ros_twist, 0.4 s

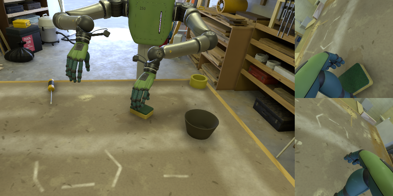R 636 -265 157, 1 0 -100, 100 -9 1, 96, tips 15 -13 123, 21 105 124, 4 106 125, -13 107 122, -28 105 102. L 671 4 61, 7 12 -99, -85 53 0, 87, tips 15 5 125, 21 -97 125, 4 -98 125, -12 -98 122, -28 -99 105. Camera 1507 39 585, -86 -1 -51, -5 100 7

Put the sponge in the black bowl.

right_twist: {linear: {x: 0.000, y: 0.000, z: 0.000}, angular: {x: 0.00, y: 0.00, z: 0.00}}
right_gripper: {position: 0.096}
right_thumb: {thumb_x: 0.000, thumb_y: 0.000, thumb_z: 0.000}
right_index: {index_x: 0.000, index_y: 0.000, index_z: 0.000}
right_middle: {middle_x: 0.000, middle_y: 0.000, middle_z: 0.000}
right_ring: {ring_x: 0.000, ring_y: 0.000, ring_z: 0.000}
right_little: {little_x: 0.000, little_y: 0.000, little_z: 0.000}
left_twist: {linear: {x: 0.001, y: 0.000, z: -0.080}, angular: {x: 0.00, y: 0.00, z: -0.02}}
left_gripper: {position: 0.080}
left_thumb: {thumb_x: 0.000, thumb_y: -0.002, thumb_z: 0.000}
left_index: {index_x: 0.000, index_y: 0.003, index_z: 0.000}
left_middle: {middle_x: 0.000, middle_y: 0.003, middle_z: 0.000}
left_ring: {ring_x: 0.000, ring_y: 0.000, ring_z: 0.000}
left_little: {little_x: 0.000, little_y: 0.000, little_z: 0.000}
